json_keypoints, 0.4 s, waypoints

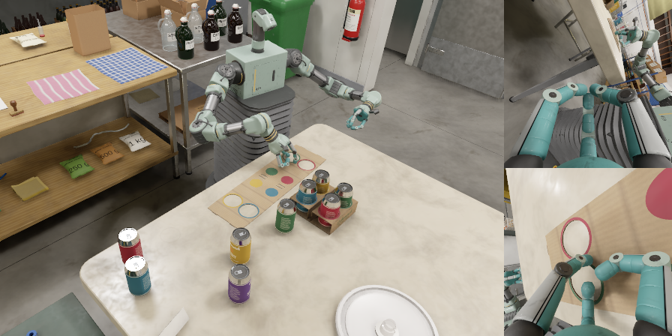R 596 -212 935, 45 50 -74, -48 -56 -67, 10, tips 0 0 147, 16 10 109, -16 9 109. L 479 288 881, 24 -93 -27, 7 -27 96, 5, tips 0 11 146, 9 -5 145, -8 -4 145. Base. Camera 1589 -1230 2012, -61 48 -63, 59 81 5
{"right": {"points": [542.1, -272.6, 1023.5, 602.9, -203.8, 944.9, 588.7, -220.3, 925.0], "thumb": [0.0, 0.4, 146.7], "index": [16.5, 9.8, 108.6], "middle": [-16.1, 9.4, 108.8]}, "left": {"points": [450.5, 399.8, 913.4, 479.7, 284.7, 892.4, 478.0, 291.2, 868.7], "thumb": [0.0, 11.3, 145.5], "index": [8.9, -4.7, 145.3], "middle": [-8.4, -4.3, 145.3]}, "base": [0.0, 0.0, 0.000]}

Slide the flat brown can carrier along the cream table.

{"right": {"points": [518.2, -171.8, 1017.3, 577.9, -102.4, 938.1, 562.9, -119.6, 917.7], "thumb": [0.0, 2.7, 145.8], "index": [16.5, 9.9, 108.6], "middle": [-16.3, 9.4, 108.7]}, "left": {"points": [451.0, 399.9, 913.2, 480.3, 284.1, 894.7, 478.3, 292.1, 865.8], "thumb": [0.0, 12.7, 146.3], "index": [11.6, -6.9, 146.9], "middle": [-11.4, -6.1, 146.9]}, "base": [0.0, -0.1, 0.000]}
